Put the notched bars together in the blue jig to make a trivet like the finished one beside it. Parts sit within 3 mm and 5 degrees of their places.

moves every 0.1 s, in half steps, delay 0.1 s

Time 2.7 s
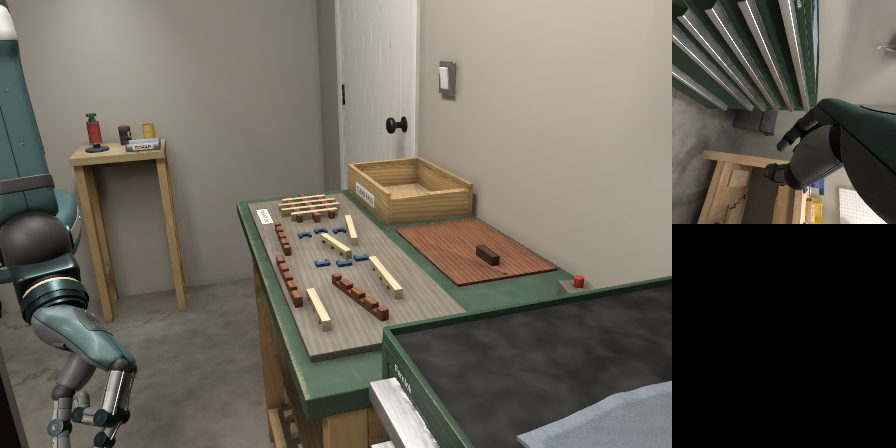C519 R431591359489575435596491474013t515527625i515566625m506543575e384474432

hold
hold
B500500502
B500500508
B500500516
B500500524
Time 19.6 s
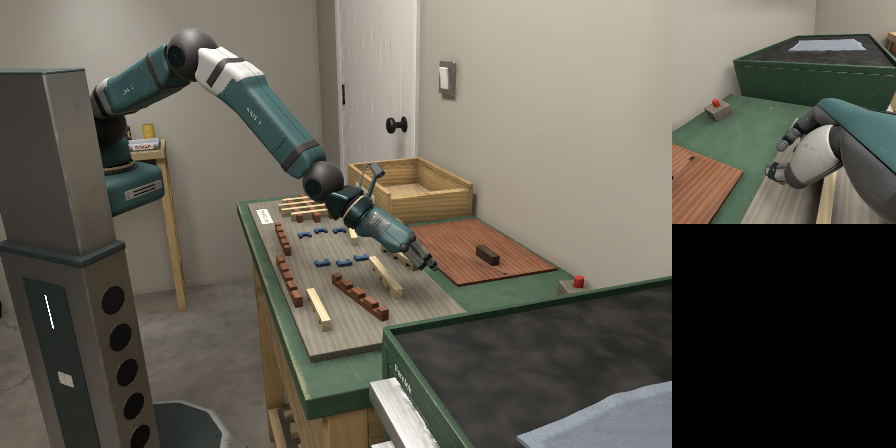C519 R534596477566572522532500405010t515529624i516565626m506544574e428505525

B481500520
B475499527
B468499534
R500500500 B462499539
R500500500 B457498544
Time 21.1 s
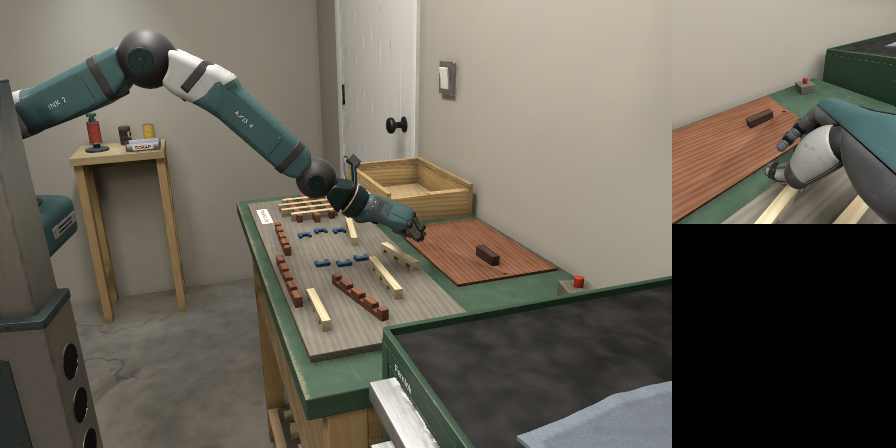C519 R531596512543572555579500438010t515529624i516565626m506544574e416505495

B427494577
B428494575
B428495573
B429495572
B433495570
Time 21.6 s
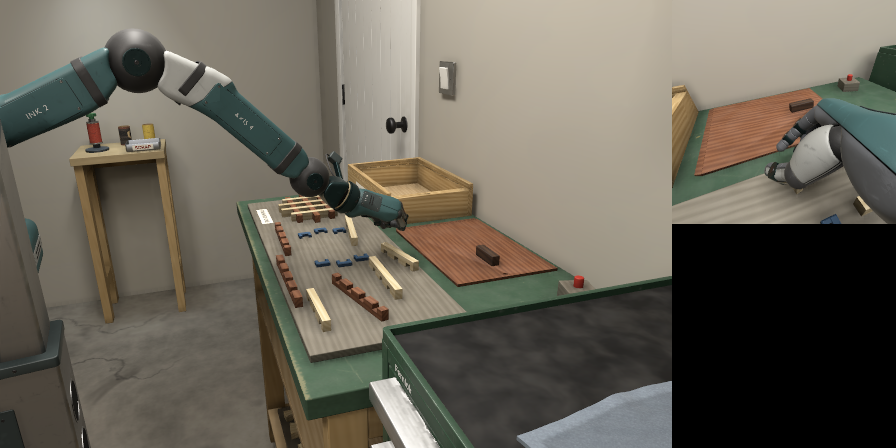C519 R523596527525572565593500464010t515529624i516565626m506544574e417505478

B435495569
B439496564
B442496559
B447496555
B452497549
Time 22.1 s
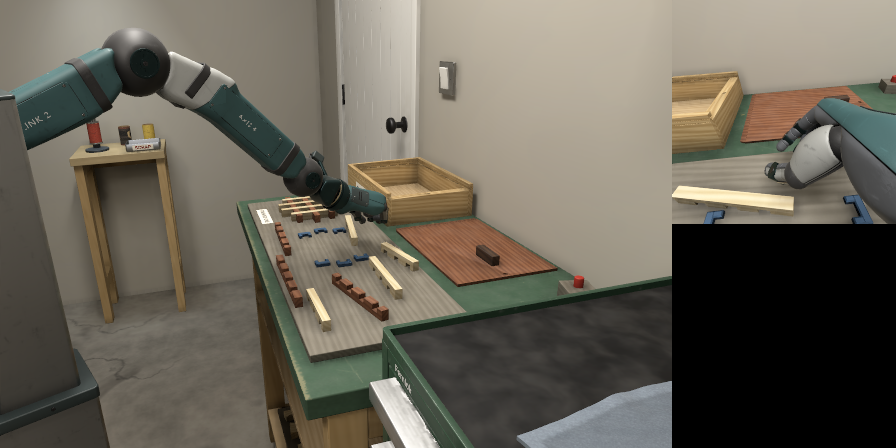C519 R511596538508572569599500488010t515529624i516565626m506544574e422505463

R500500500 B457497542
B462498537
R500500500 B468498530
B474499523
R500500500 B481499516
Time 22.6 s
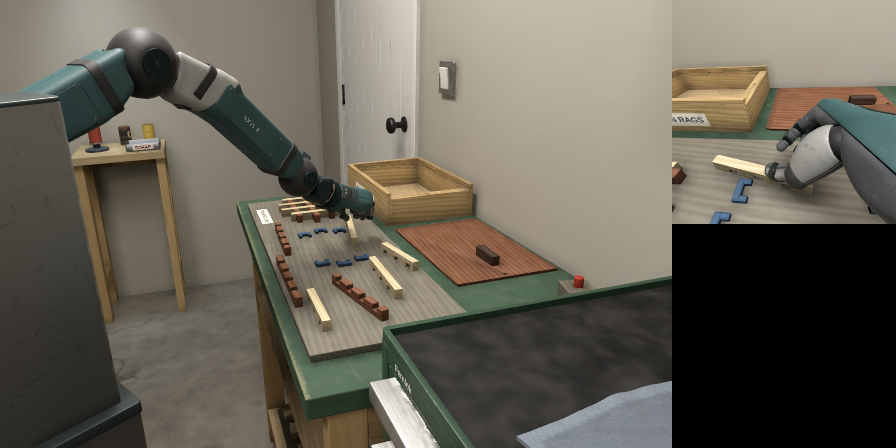C519 R503596543497572569600500504010t515529624i516565626m506544574e427505455

R501500499 B487499510
B494499505
hold
hold
hold
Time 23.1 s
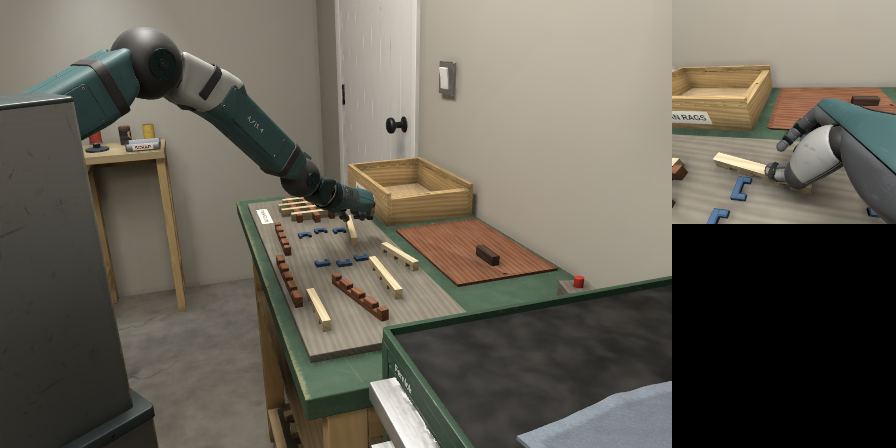C519 R504596542496572569600500506010t515529624i516565626m506544574e430505452

hold
hold
hold
hold
hold
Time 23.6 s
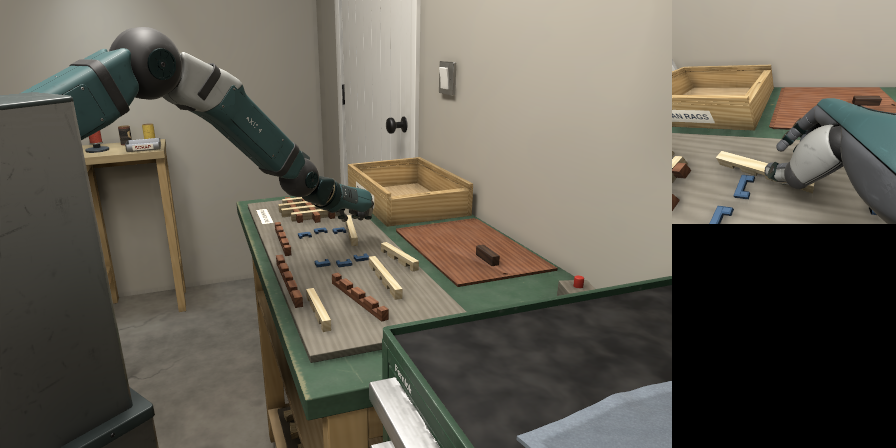C519 R503596543496572569600500506010t515529624i516565626m506544574e429505452

R498506507t500498500i500502500 B500500500
R495514513500498500500
R495528510
R497536506
R500532503i499500500
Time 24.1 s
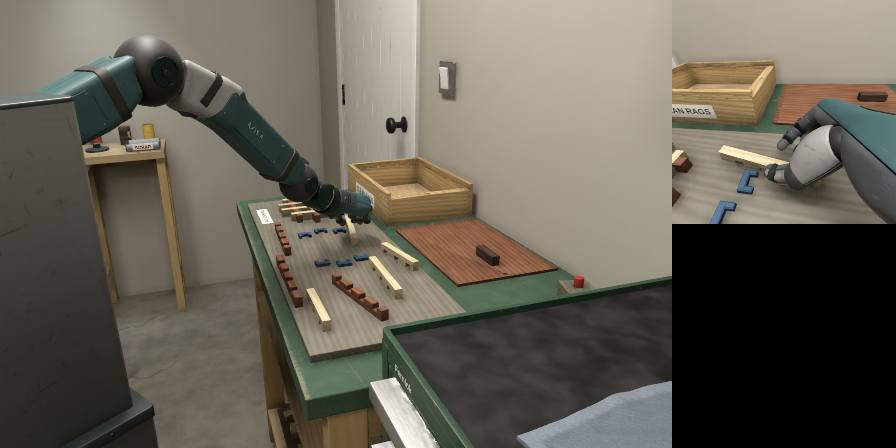C519 R502601545495572569600500507013t515527624i516567626m506544574e430508454

R500520500
R499510499
hold
R500500500
hold
Rt500504500i501494500
hold
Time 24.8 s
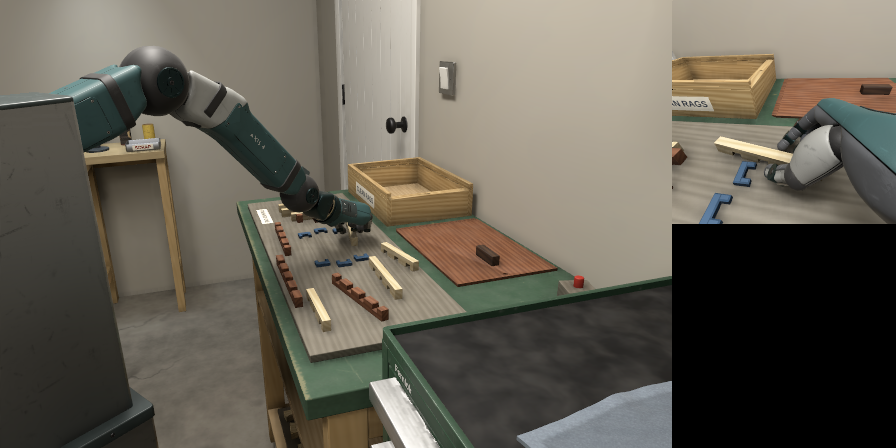C519 R502605545495572569600500507012t515528624i515565626m506544574e431512455

Rt500504500i501493500
Rt500504500i500494500
Rt500504500i500494500
Rt500499500i500498499
Rt500504499i501494498
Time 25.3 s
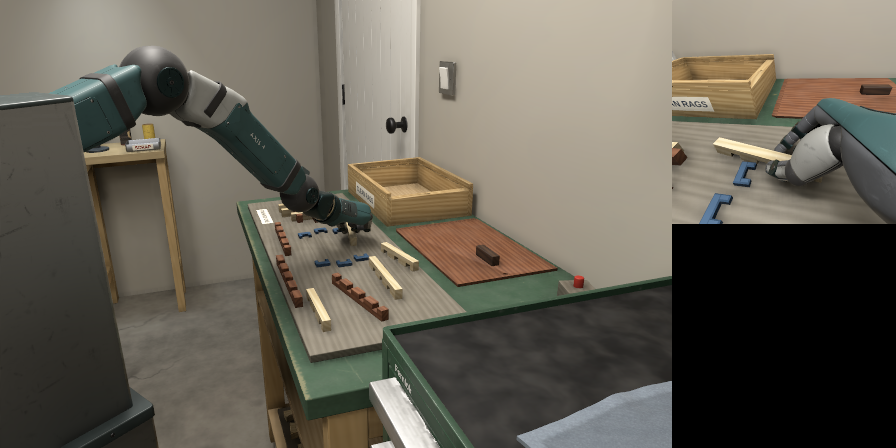C519 R502605545495572569600500507004t515532625i516558626m506544574e431512455

Rt501510497i502490496m500500497
R500498500t501514495i502487495
R500486500t501513496m500500497
R503470503t501513496m500500497
R511460517499498499500m500500497
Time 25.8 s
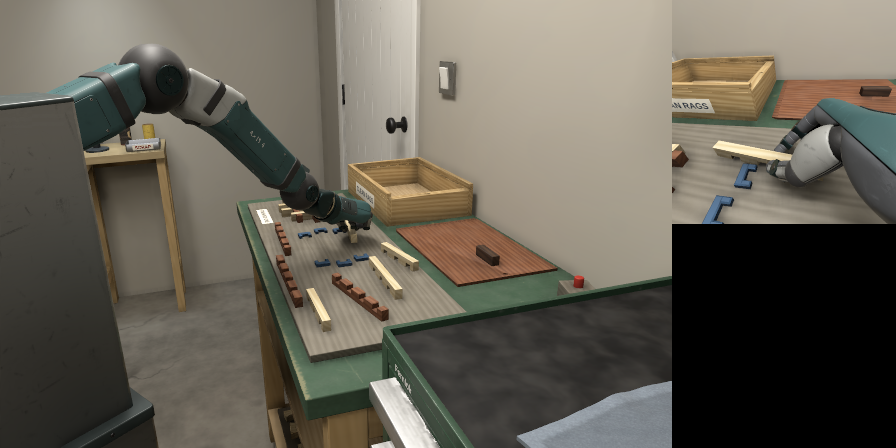C519 R502603545495572569600500507003t515533624i516556625m506544571e430511455

R523460536m500500497
R533476551500496497500
R537494555499496496500m500500497
R529500544500498497500
R519500526
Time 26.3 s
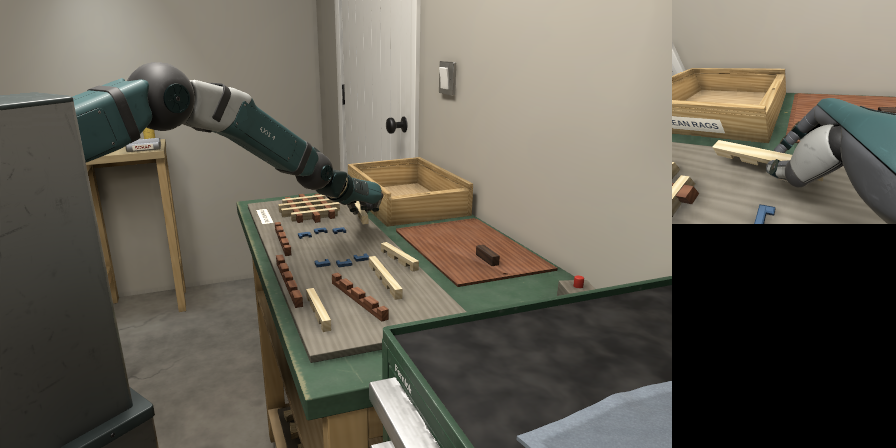C519 R510596556494573568599498510003t515533624i516556625m506544566e431518457

R510498510501500499500i502488496m500500497
hold
hold
hold
Rm499497499
R500500500
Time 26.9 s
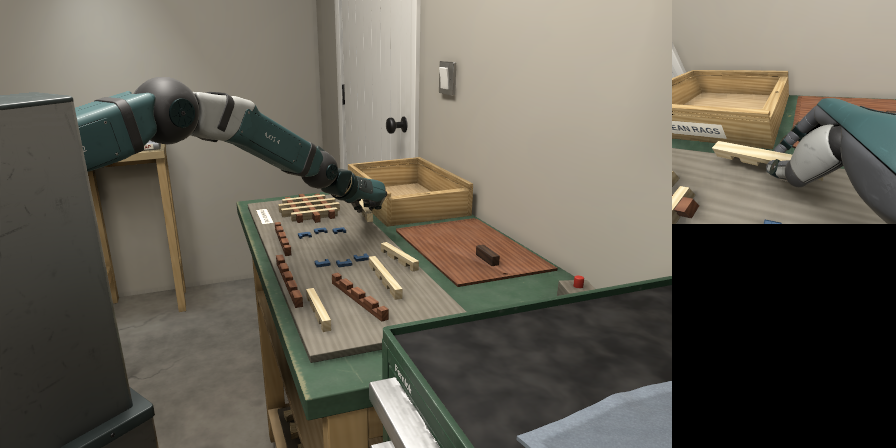C519 R511596558495573569599498510002t515533624i516556626m506543563e432523458

Rt502513496m499498500
Rm500498501
hold
hold
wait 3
R500516500503500500500
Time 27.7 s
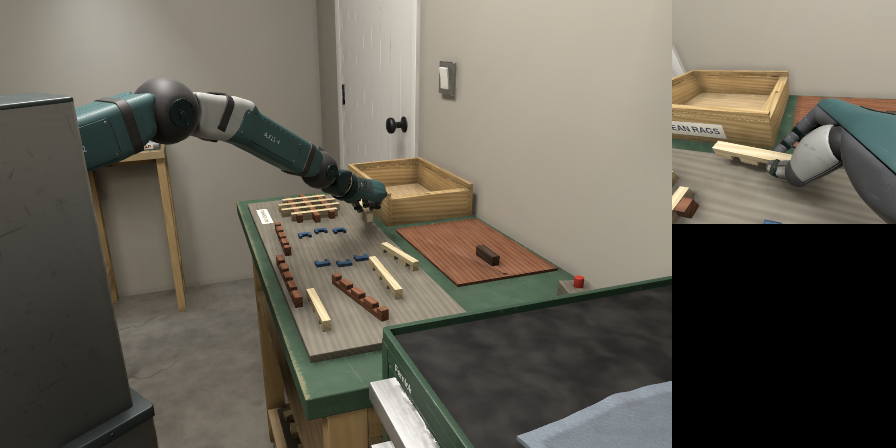C519 R511596558495573569599497510000t515533624i516557626m506540564e432523458

R499530499504502499500
R499534499
R500528500503502500500
R500522500
R500516500
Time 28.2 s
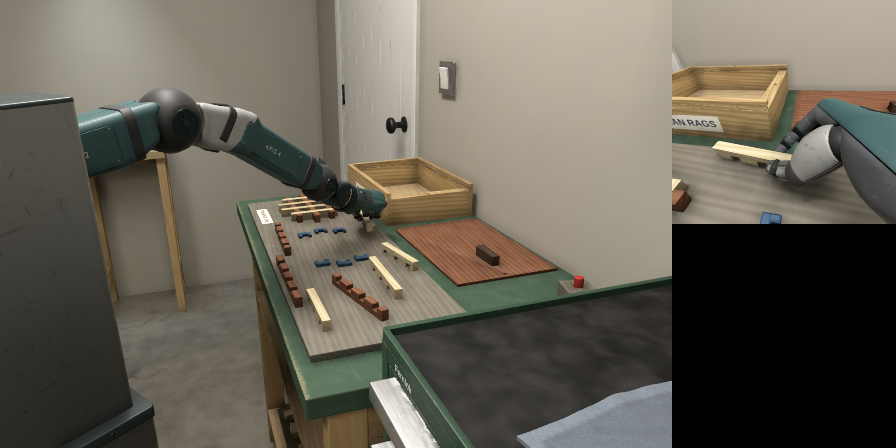C519 R511603558496571570600497509000t515533624i516557626m506540564e433527459

hold
hold
hold
Rt501507498i501494498
Rt499500500i500499500
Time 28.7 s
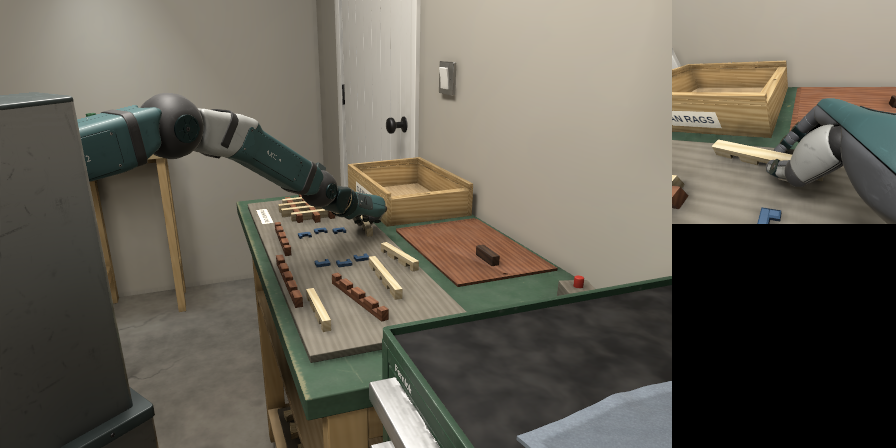C519 R511605558496571571600497509001t515533624i516557626m506540564e433529459

Rt500498500i500502500
Rt500496500i500504500
Rt500496500i499504500
Ri499504500m500500501
Rt500501500i499504499m500500502
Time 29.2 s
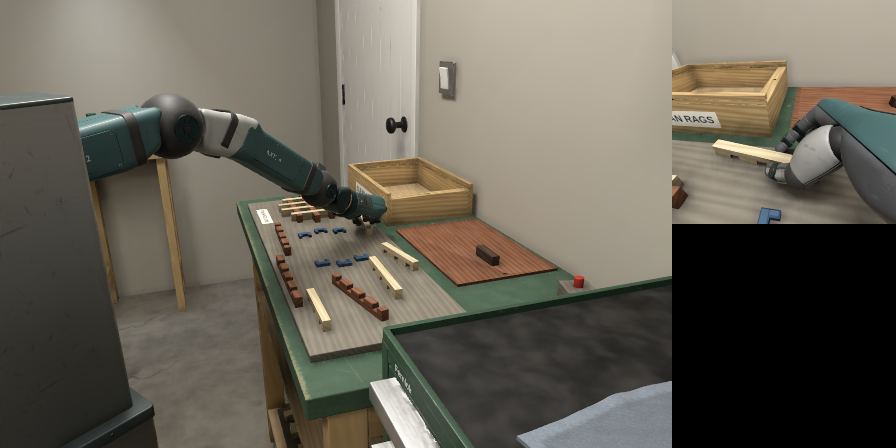C519 R511605558496571571600497509007t515528624i515561626m506540564e433529459

Rt500501500m500502505
Ri500502500m500503507
Rm500503506
R500490500
R500472500m500501503
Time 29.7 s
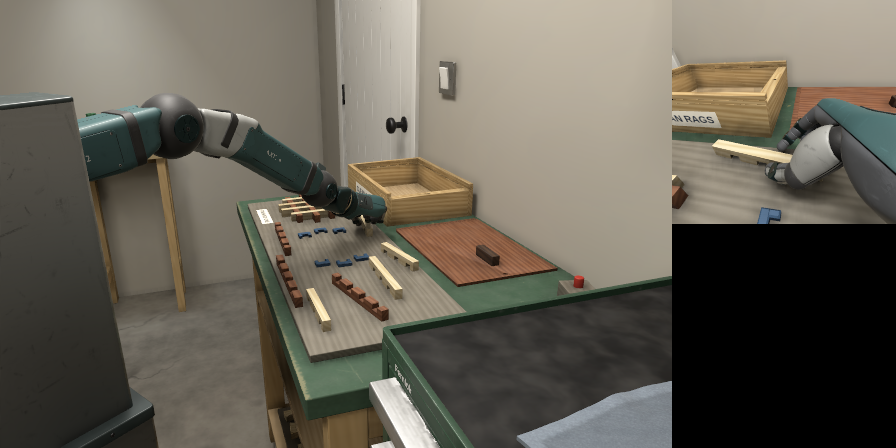C519 R511605558496571571600497509010t515529624i515566626m506543571e433529459

R501458480492494491500
R504458445477484478500m500500502
R506468421465474465500
R506482415456468459500
R506494421452466457500
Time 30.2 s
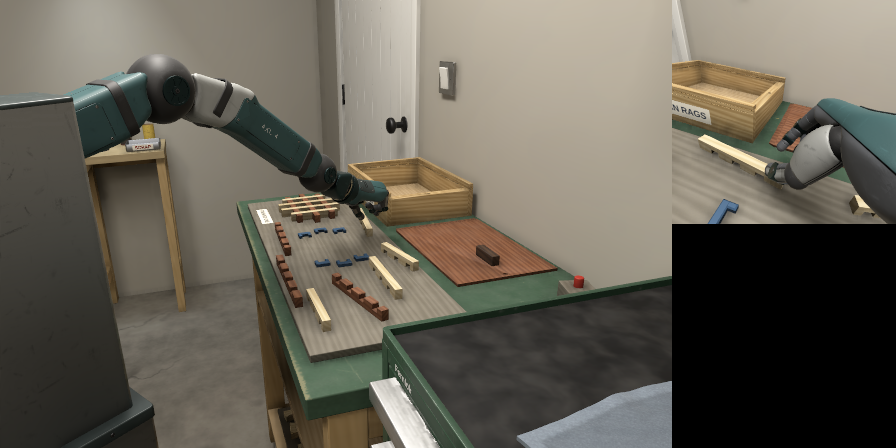C519 R513596545502583556595481524010t515529624i515565626m506543574e433515454

R506498427451464458500
R504498428451462458500
R503500432451462458500
R503502432449462460500
R503502432451462461500
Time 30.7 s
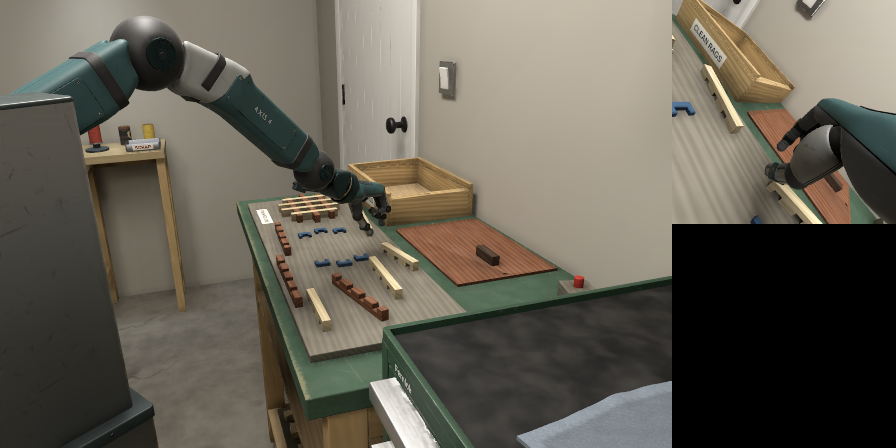C519 R515596524526595519569468565010t515529624i515565626m506543574e432502447

R504502428451462461500
R504502422449462463500
R505504417450464464500
R506504412453468467500
R506504424463476474500
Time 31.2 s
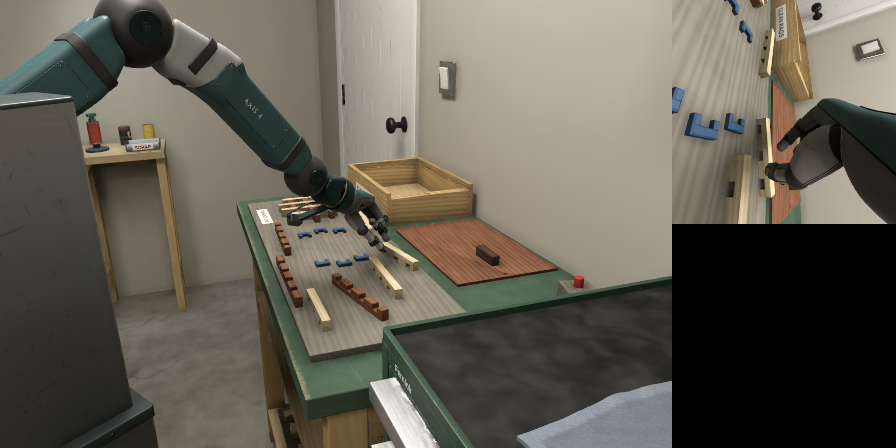C519 R517597500559580490529491595010t515529624i515565626m506543574e431493439

R505502446477486484500
R504502466488494492500
hold
hold
hold
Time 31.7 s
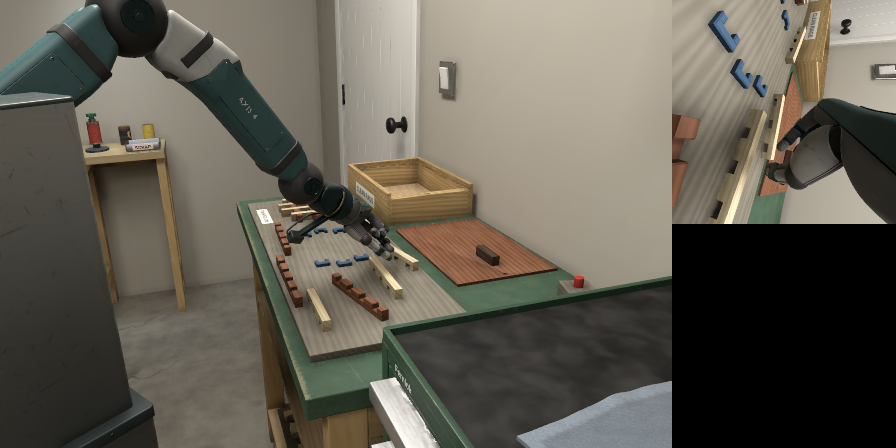C519 R518597492566574485522500598010t515529624i515565626m506543574e431490436

hold
hold
B502500498
B508500492
B516500484
B525499476
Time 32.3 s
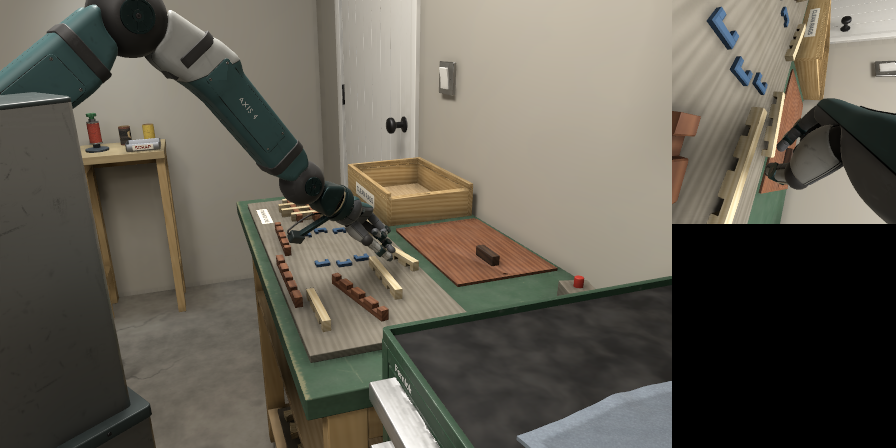C519 R518597491565574484524500597010t515529624i515565626m506543574e431490437

R500500500 B533499468
B541499462
B548498455
B554498447
R501500498 B559497442
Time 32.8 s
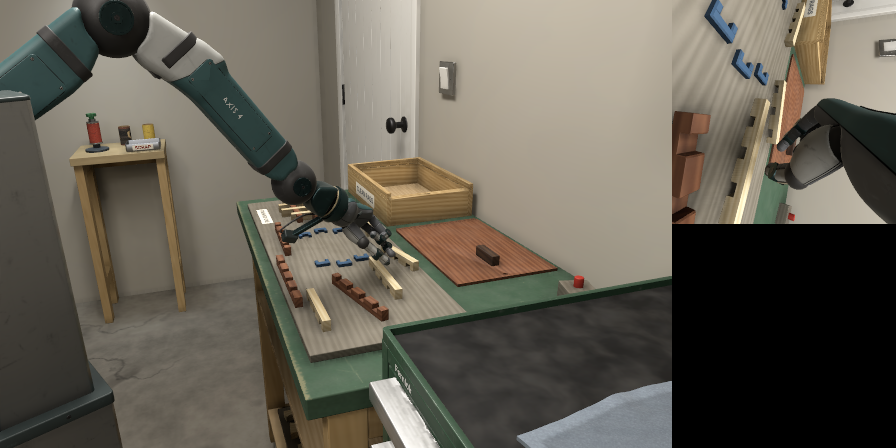C519 R517597485562574474540500592010t515529624i515565626m506543574e421491446

B563496438
B567496434
B569496434
R500500500 B570496432
B570495430
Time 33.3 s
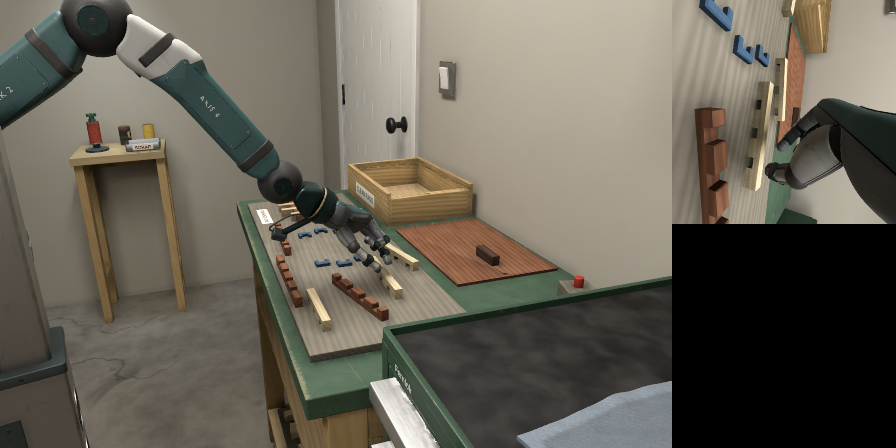C519 R513597478554574461559500581010t515529624i515565626m506543574e413491459

B569495431
R500500500 B567496435
B565496438
B561496441
B556497446
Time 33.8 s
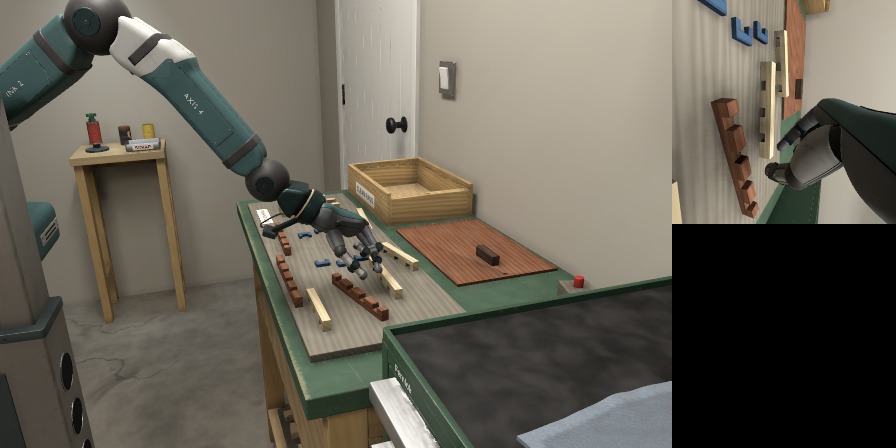C519 R507597471543574448577500563010t515529624i515565626m506543574e405491478

B549497454
R500500500 B542498458
B535498466
B528498474
B520499482
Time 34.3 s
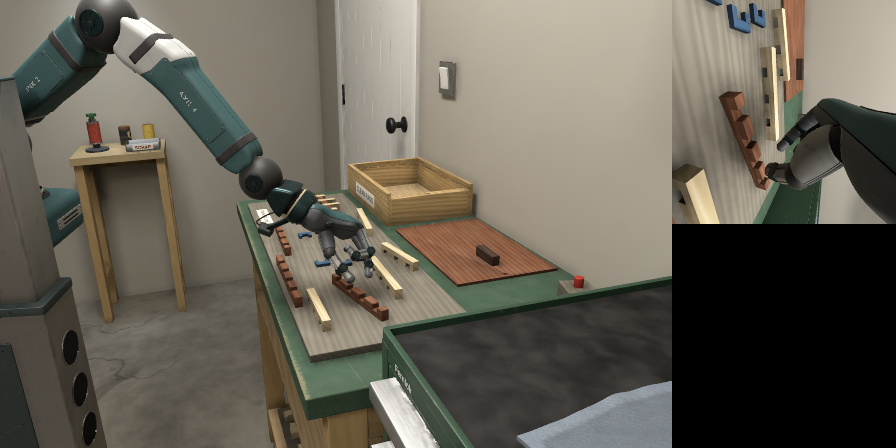C519 R503597467534574442587500550010t515529624i515565626m506543574e403490492

R502500502 B510499492
hold
hold
hold
hold
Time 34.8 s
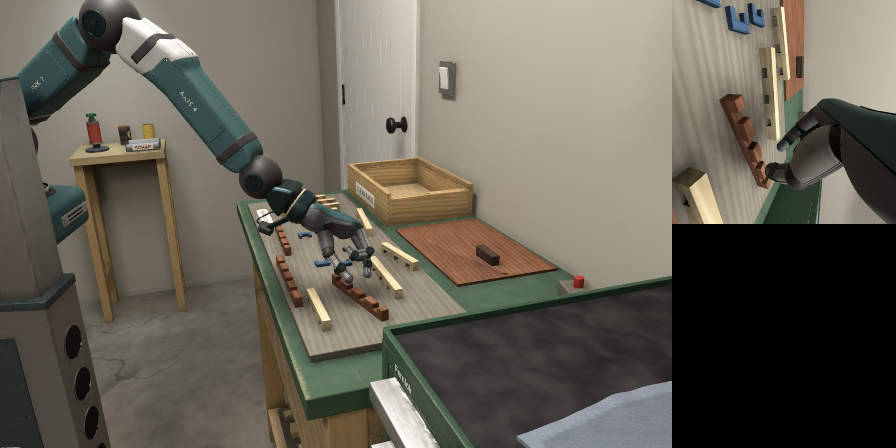C519 R502597468533574442588500548010t515529624i515565626m506543574e403491495

hold
hold
hold
hold
R500508504t500498500i500502500 B500500500
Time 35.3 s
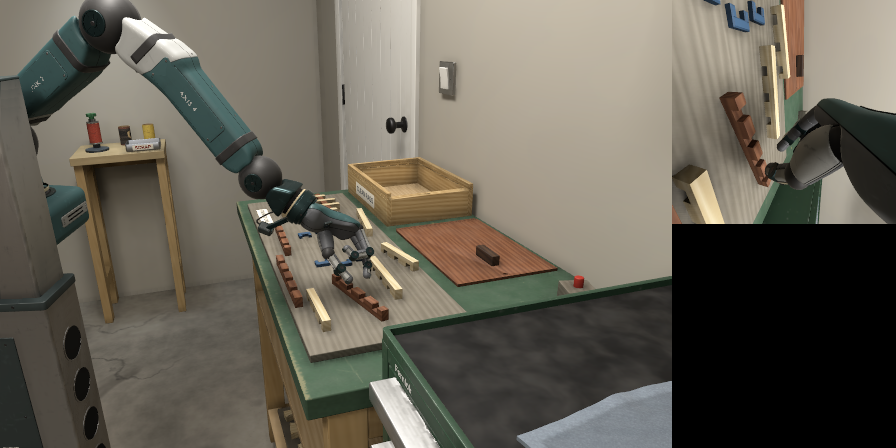C519 R502597467532574441588500548010t515529624i515565626m506543574e403491495

R500516506
R500528504500500502500i500501500
R500536502
R500532502
R500520502
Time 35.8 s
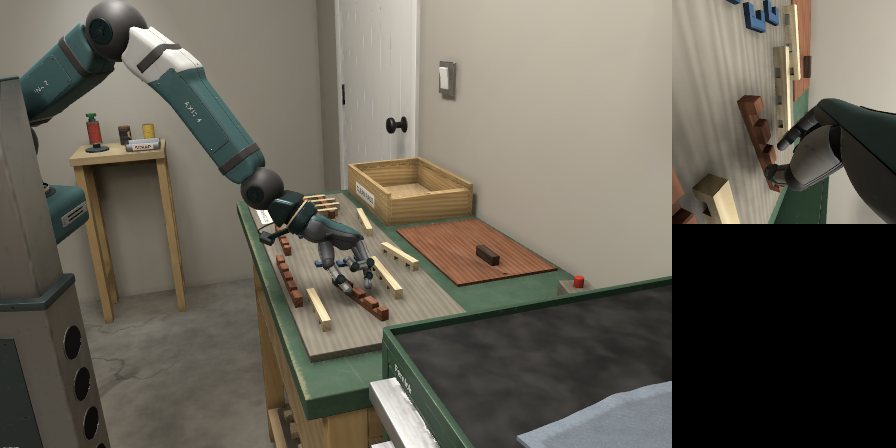C519 R502603468532575442588500548013t515527624i515567626m506543574e405494495

R498508502500500500500
hold
R500500500
hold
Rt500504500i500495500
hold
Rt500504500i500494500
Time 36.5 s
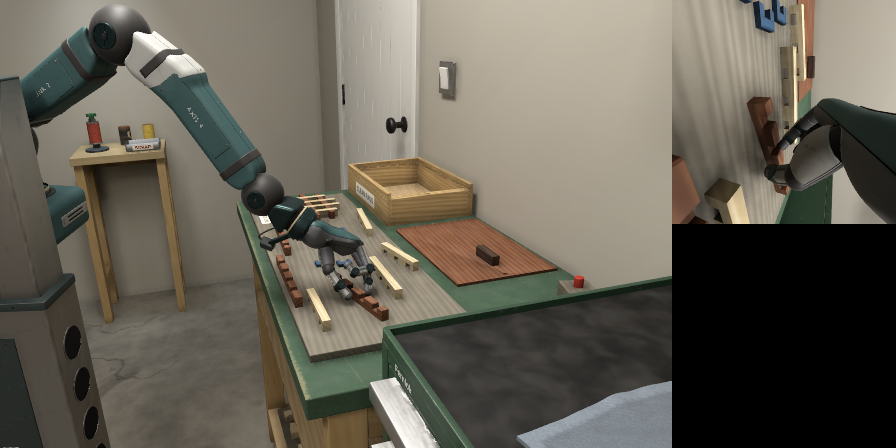C519 R502605468532575442588500548012t515528624i515566626m506543574e406495494

Rt500504500i500494500
Ri500494500
Rt500503500i501494500
Ri501496498
Rt501506498i502493497m500500498
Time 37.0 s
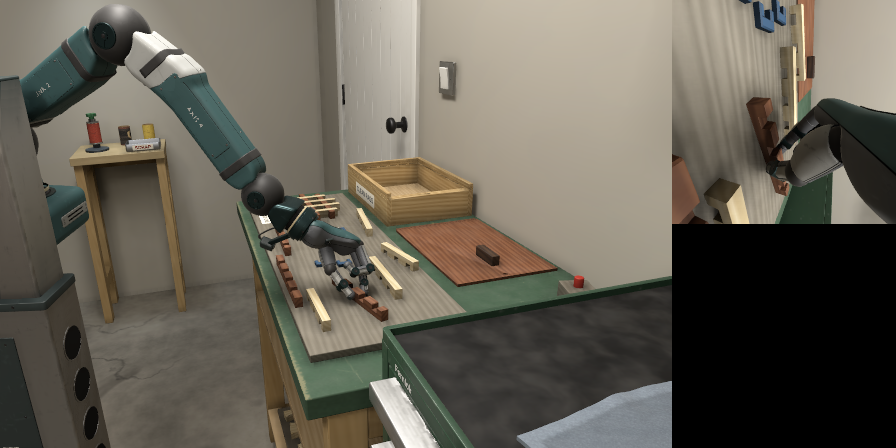C519 R502605468532575442588500548004t515532624i516558626m506543574e406495495

R500498500t501509497i501491496m500500497
R500486500m500500497
R498472502t501509497i501491497m500500497
R488460516502498500500m500500497
R477458533m500500497
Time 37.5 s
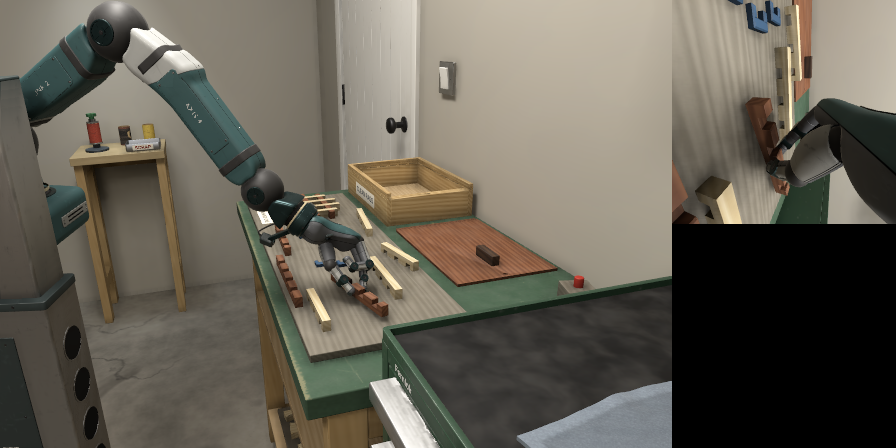C519 R502601469532575442587500548003t515533624i516557625m506543570e404491496

R465472551504496500500
R457492563504494500500m500500497
R455502563504494500500
R461502557504494500500m500500497
R471500543
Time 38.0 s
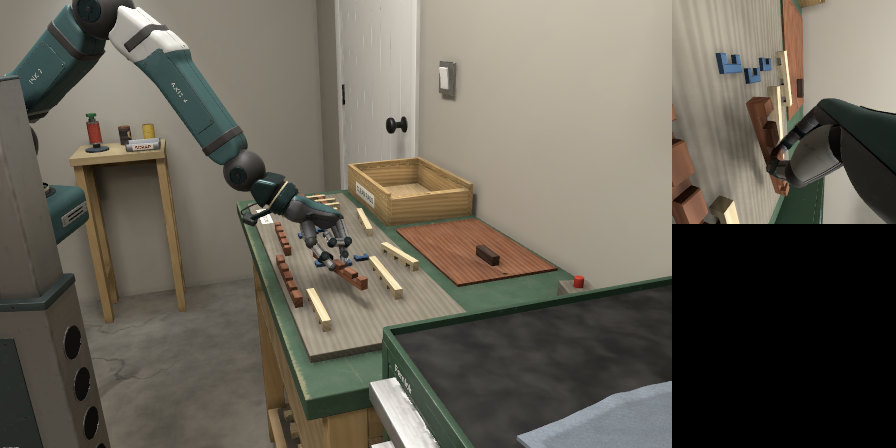C519 R493597482535576446585498552003t515533624i516557625m506544567e399484501

R483500526502498500500t501509498m500500497
R492500512
hold
R500502502m500501499
hold
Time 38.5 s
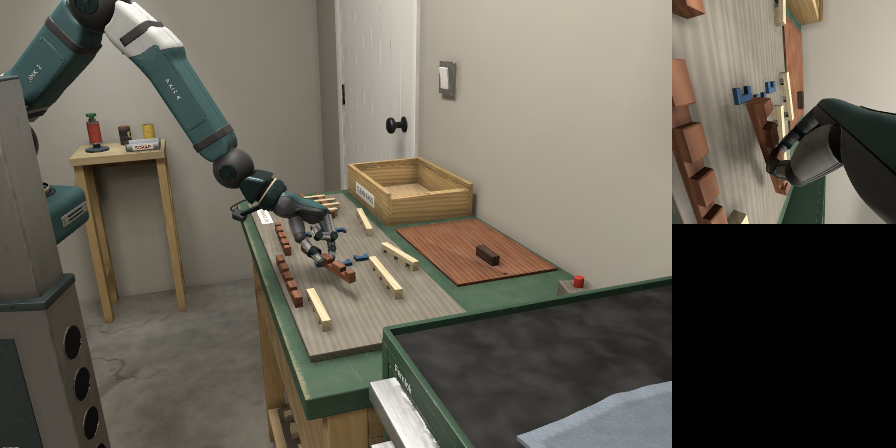C519 R489597488536577448584497554003t515533624i516557625m506544563e397482503

hold
R500498500500500500500
hold
R500498500
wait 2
B500500501
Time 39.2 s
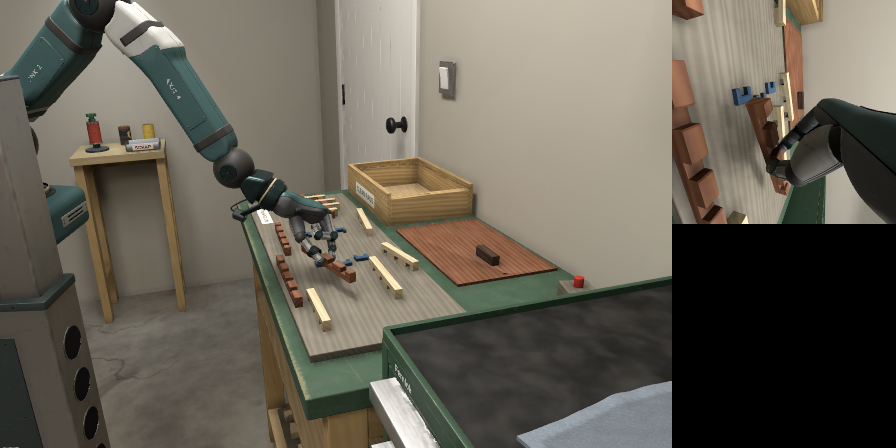C519 R489597488536577448584497554003t515533624i516557625m506545563e397482503

B500500510
B500500527
R500500502 B500500545
R500500504 B500500557
B500500561
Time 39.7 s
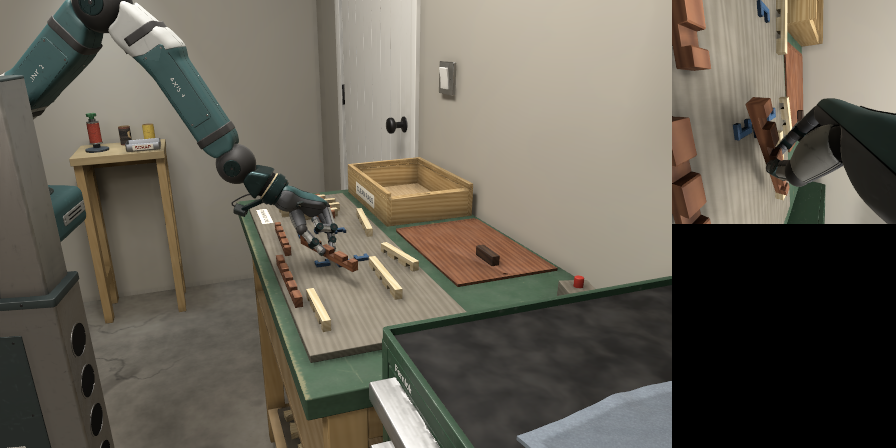C519 R489597503541577452579497562003t515533624i516557625m506545563e396482507

B500500557
B500500546
B500500530
B501500512
R500498498 B506500496
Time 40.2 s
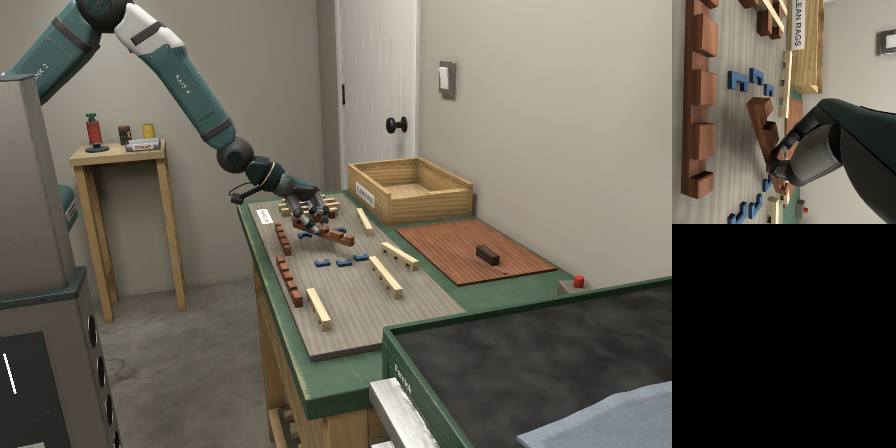C519 R485597528549577459567497574003t515533624i516557625m506545563e393482518

B515500484
R500500502 B526499476
R500500502 B536499469
B544499463
B551498454
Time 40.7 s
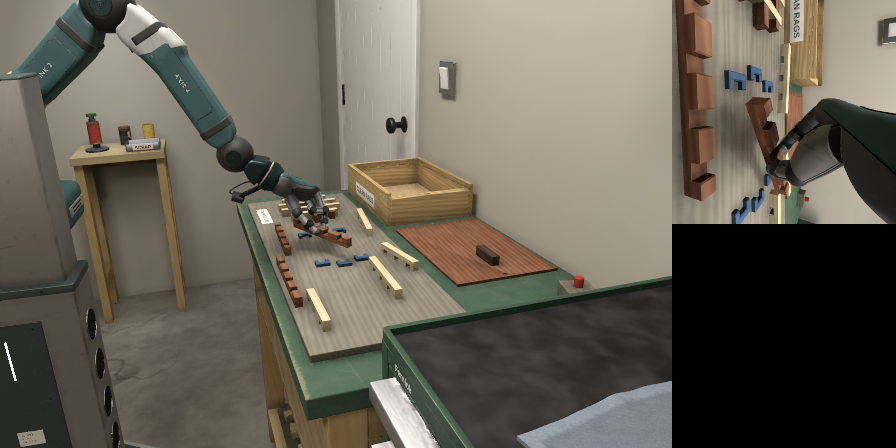C519 R485596527545577455573497568003t515533624i516557625m506545563e392482524

R498500500 B558497446
B562497443
B566497441
B568496438
B568496436
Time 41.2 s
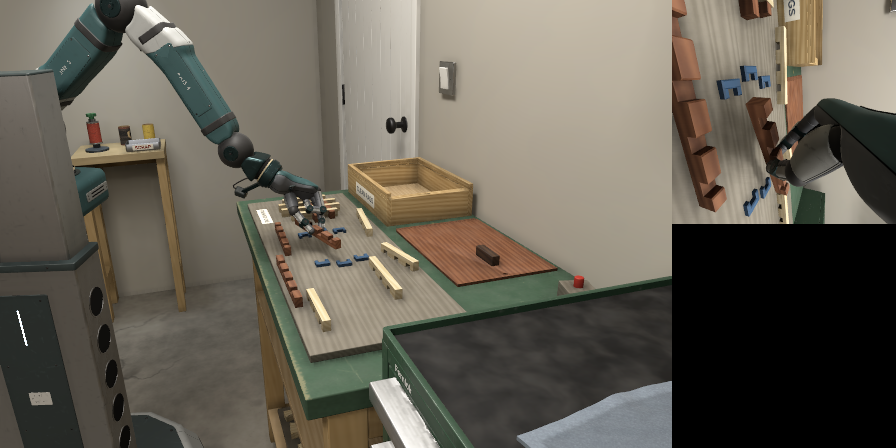C519 R482596528535577447586497551003t515533624i516557625m506545563e391482544

B567496438
B564496442
B560497445
B555497451
B547498457
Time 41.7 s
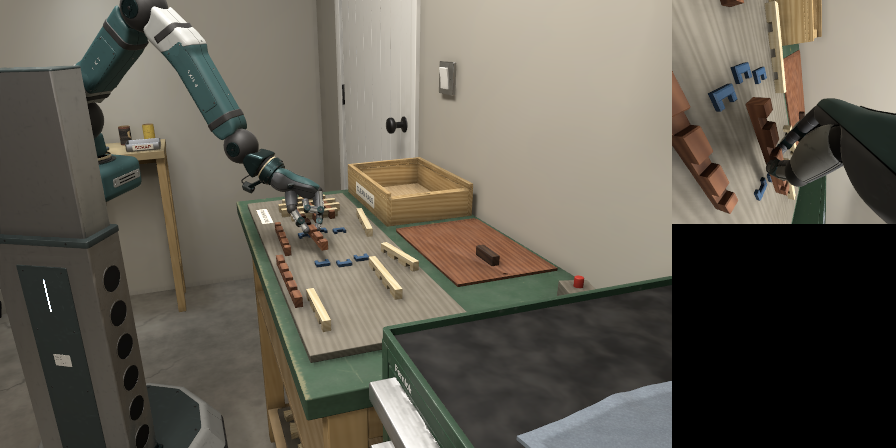C519 R480596529521577440596497529003t515533624i516557625m506545563e396482568

B539498464
B530499472
R500500500 B521499482
B510499491
R500500500
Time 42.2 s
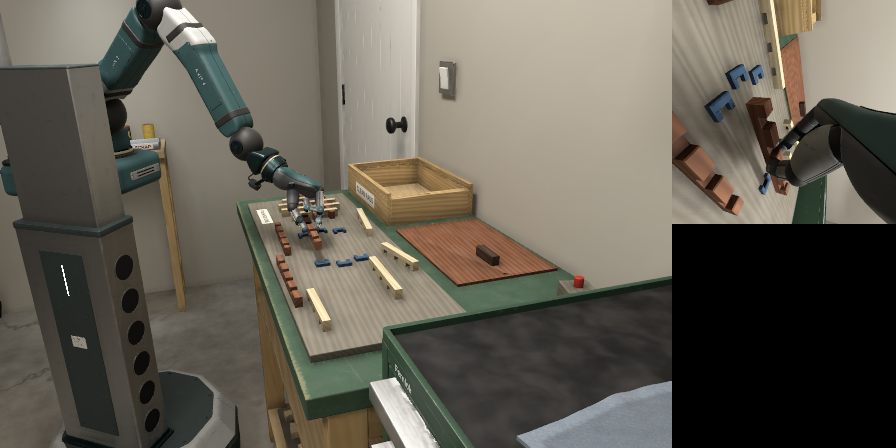C519 R480596530515577438598497520003t515533624i516557625m506545563e399482577

hold
hold
hold
hold
hold
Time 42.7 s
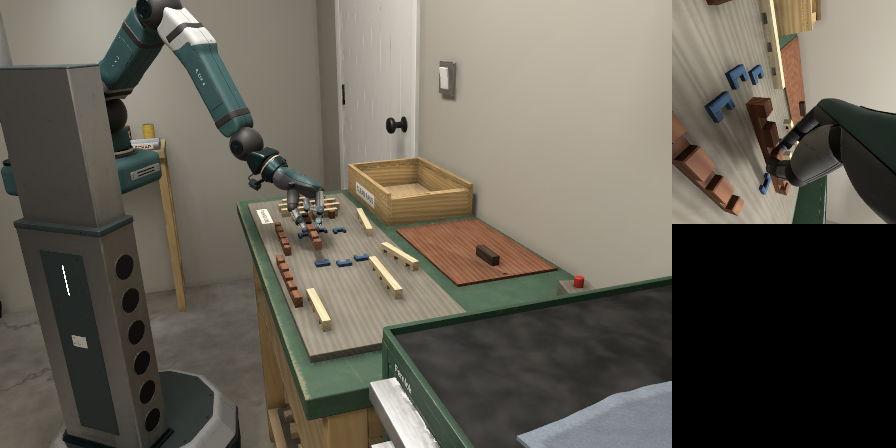C519 R480597530515577438598497520003t515533624i516557625m506545563e399482577

hold
hold
R503510497494496502500 B500500500
R504522494491492504500
R502526495490492502500
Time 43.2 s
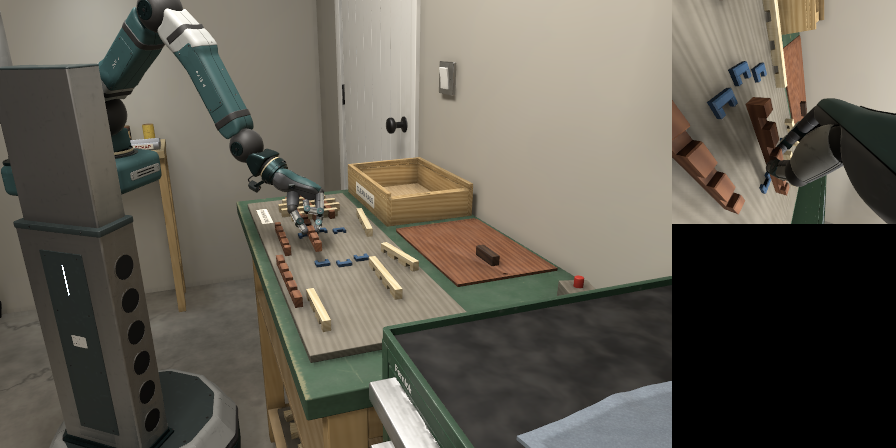C519 R480598529515576437598499522003t515533624i516557625m506545563e400483576

R501522497492494501500
R500518500494496502500
R501516502498498501500t501510497i501492498
R502510506
R503506507
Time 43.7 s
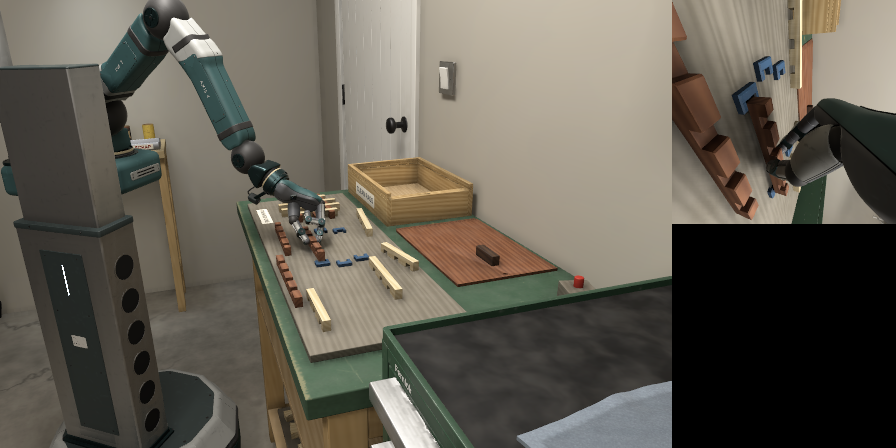C519 R480603529517573434597501526003t515533624i516558626m506545563e403487575

R496504506
R490504502
R496506502
R503506503
R503506501
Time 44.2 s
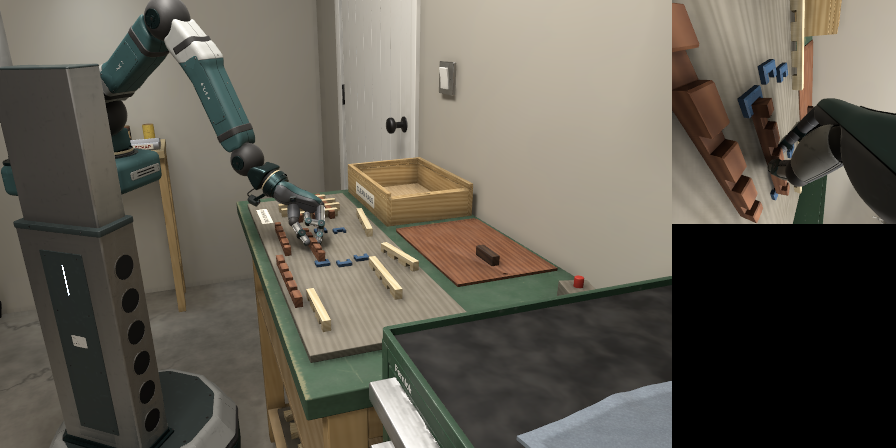C519 R480605530517573434596501526003t514534624i516558626m506545563e404488575

R497504499
R497502499t504508498i502490497
hold
hold
Rt501504499i500495499
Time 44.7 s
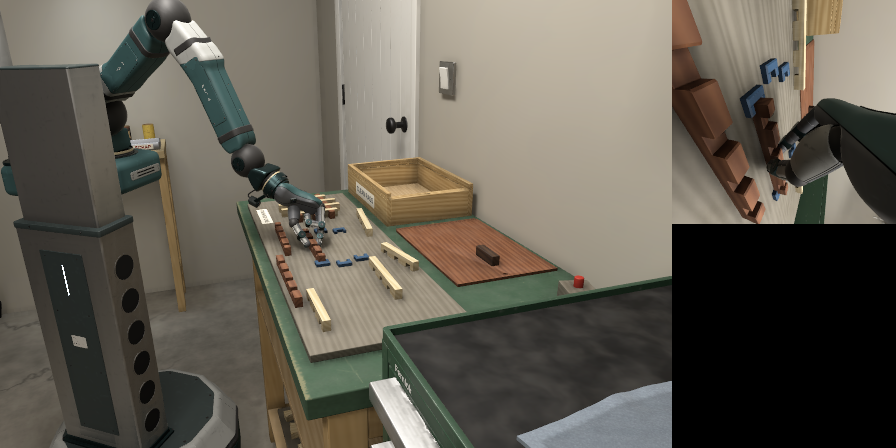C519 R480605529517573434597501526003t515534624i516558626m506545563e404488574

Rt499500500i499500500
Rt499498500i499502500
Rt500496500i500504500
Rt500495500i499508499m500500502
R499500498t501496500i500506499m500497504
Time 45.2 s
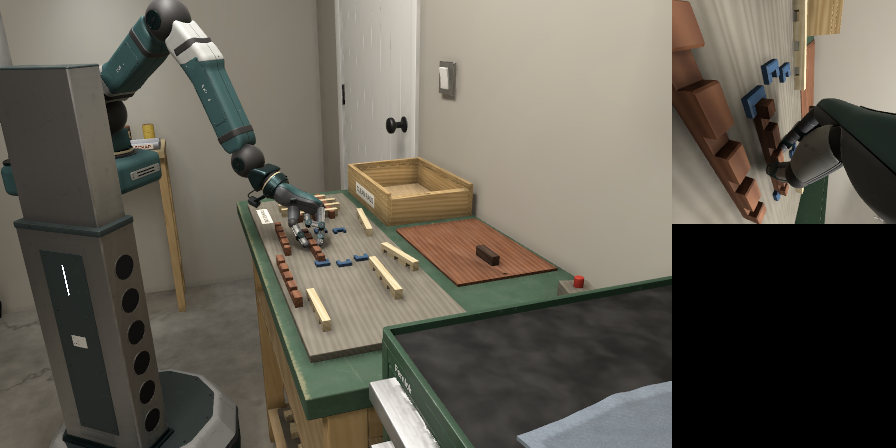C519 R480605529517573434597501526009t514529624i515562626m506545563e404488575

Rt501500500i500503499m500499507
Rm500500504
R500490500t500501500i500499500m500500503
R500472500m500500502
R486462512502500499500m500500502
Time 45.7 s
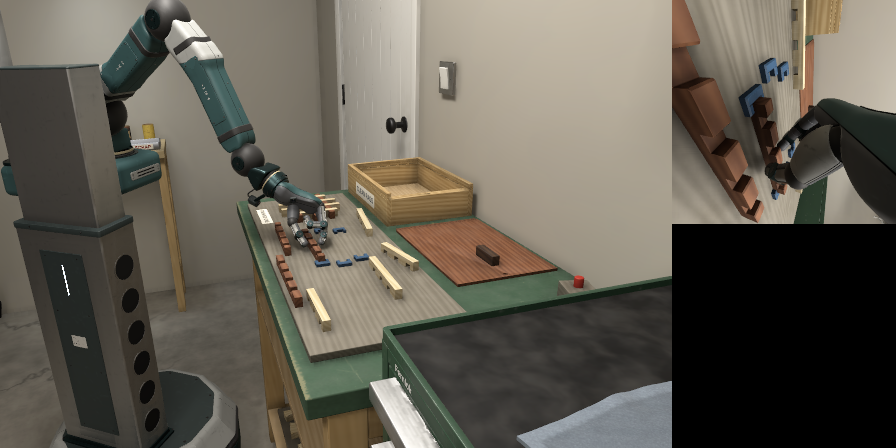C519 R480604529517573434597501526011t515529624i515565625m506543569e404488575

R458460530504502498500m500500502
R438470545505502496500m500500502
R430484550505502496500m500500502
R438498543505502496500m500500502
R456502529504502498500m500500502
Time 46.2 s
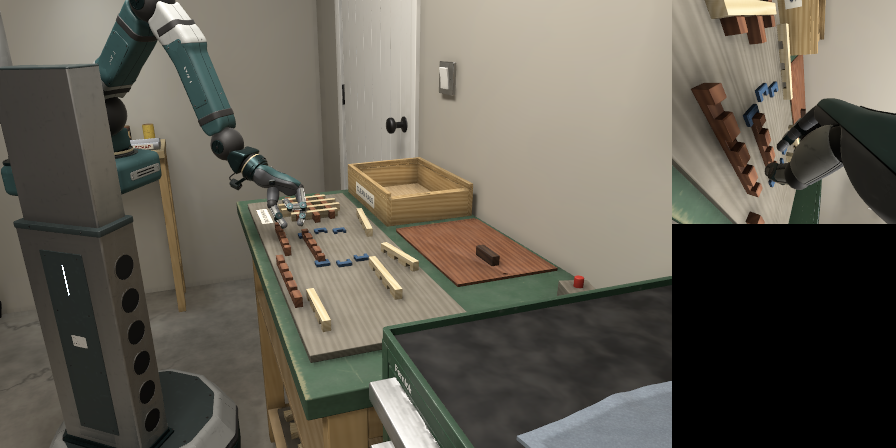C519 R467596539518575436597497525010t515529624i515565625m507543572e395477580

R475502517m500501502
hold
hold
hold
hold
hold
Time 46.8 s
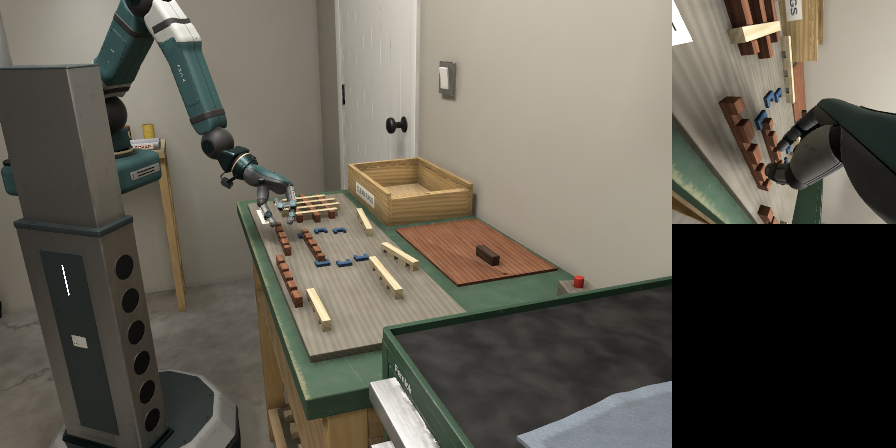C519 R462597542518575437597497524011t515529624i515565625m507544574e393475582

R500502500
hold
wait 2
R500508500t500498500i500502500
R500516500
R499528498
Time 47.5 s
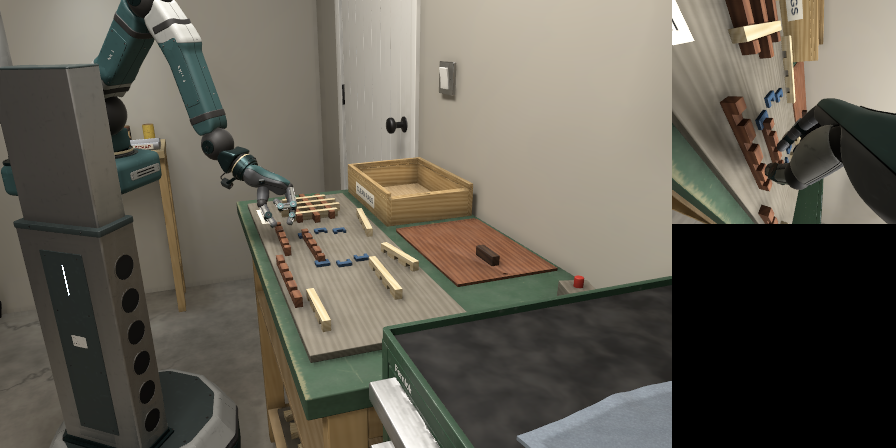C519 R462598542518575437597497524012t515528624i516566625m507544574e394476581

R500534500
R500530500
R500518500
R500508500
hold
